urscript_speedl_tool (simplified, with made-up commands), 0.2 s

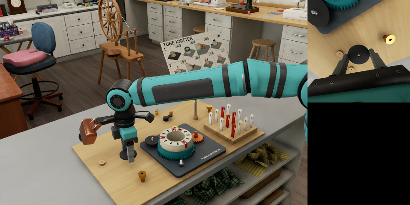R -120 608 792, -1 100 0, 37 0 -93, 59. Camera 674, -2 46 89, 100 5 0

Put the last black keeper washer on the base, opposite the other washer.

speedl(in_tool([0.198, 0.164, -0.062, 0.02, 0.01, -1.48]), a=5)
rq_move(127)
